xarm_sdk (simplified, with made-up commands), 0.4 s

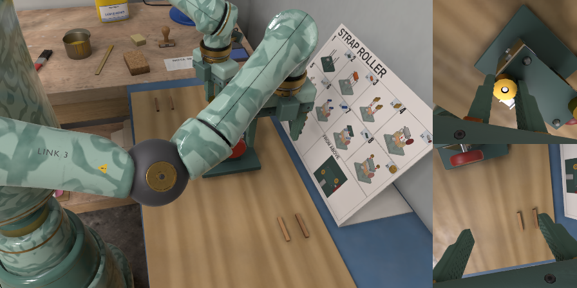R 568 -144 210, 0 0 -100, 100 -1 0, 80. L 504 73 145, 1 0 -100, 45 -89 0, 25. Base. Camera 330 -609 686, 19 69 -70, 97 -23 3
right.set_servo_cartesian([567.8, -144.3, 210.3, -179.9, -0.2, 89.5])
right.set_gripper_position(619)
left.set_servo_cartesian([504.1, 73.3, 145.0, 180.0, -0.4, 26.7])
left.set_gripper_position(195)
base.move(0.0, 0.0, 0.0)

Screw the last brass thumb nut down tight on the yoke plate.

right.set_servo_cartesian([567.7, -144.3, 210.4, -179.9, -0.2, 89.5])
left.set_servo_cartesian([504.9, 73.5, 145.5, 180.0, -0.3, 1.6])
left.set_gripper_position(124)
base.move(0.0, -0.1, 0.0)
